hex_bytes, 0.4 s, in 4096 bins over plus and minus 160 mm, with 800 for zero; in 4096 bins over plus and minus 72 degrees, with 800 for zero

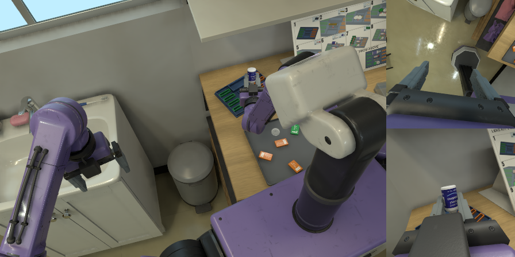R 98 900 834, 6 3 100, 100 0 -6, 31. L -295 623 321, 0 100 0, 92 0 40, 94. Base. Camera 1827, -12 82 56, 99 14 0

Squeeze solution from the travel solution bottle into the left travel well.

800800800800800800FD2800800800800800800000800800800
